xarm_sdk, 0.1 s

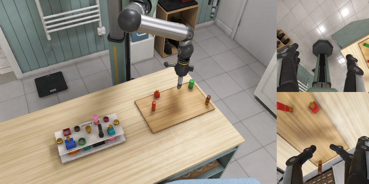R 370 -456 123, -1 -1 -100, -8 100 -1, 37, tips 0 -28 145, 23 97 134, 0 27 146, -23 102 129. L 484 29 315, 0 0 -100, 0 -100 0, 126, tips 0 76 145, 23 -74 147, 0 -74 147, -23 -74 147. Base. Camera 378 -1441 1122, -16 65 -75, 97 24 0
right.set_servo_cartesian([369.7, -456.4, 123.2, -179.6, -0.4, -175.6])
right.set_gripper_position(247)
right.move_thumb(0.0, -27.7, 144.6)
right.move_index(23.0, 97.3, 133.8)
right.move_middle(0.0, 26.6, 146.4)
right.move_ring(-23.0, 102.4, 129.4)
left.set_servo_cartesian([484.4, 28.8, 315.3, -179.8, 0.1, 0.0])
left.set_gripper_position(850)
left.move_thumb(0.0, 75.7, 144.9)
left.move_index(23.0, -74.1, 146.5)
left.move_middle(0.0, -74.1, 146.5)
left.move_ring(-23.0, -74.1, 146.5)
base.move(0.0, 0.0, 0.0)

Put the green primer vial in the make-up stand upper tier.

right.set_servo_cartesian([401.6, -418.5, 116.0, -179.8, 0.0, -169.9])
right.set_gripper_position(251)
right.move_thumb(0.0, -28.6, 144.6)
right.move_index(23.0, 101.4, 130.2)
right.move_middle(0.0, 26.8, 146.2)
right.move_ring(-23.0, 101.6, 130.1)
left.set_servo_cartesian([484.2, 28.8, 315.3, -179.8, 0.1, 0.0])
base.move(0.0, 0.1, 0.0)
